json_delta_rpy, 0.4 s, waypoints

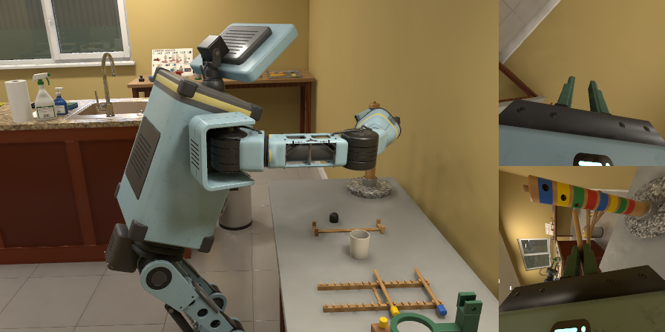R 665 17 284, 30 88 -37, 23 -45 -86, 9. L 364 782 265, 92 5 -38, 33 38 86, 27. Base. Camera -313 -1271 732, 36 87 -34, 92 -39 -3

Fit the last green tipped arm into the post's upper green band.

{"right": {"position": {"x": 13.9, "y": 9.7, "z": -8.3}, "rotation": {"roll": -0.1, "pitch": -0.2, "yaw": 0.0}, "grip": 0.00}, "left": {"position": {"x": 0.0, "y": -0.1, "z": 0.0}, "rotation": {"roll": 0.2, "pitch": 0.0, "yaw": 0.0}}, "base": {"forward": 0.0, "left": -0.2, "turn_left": 0.0}}
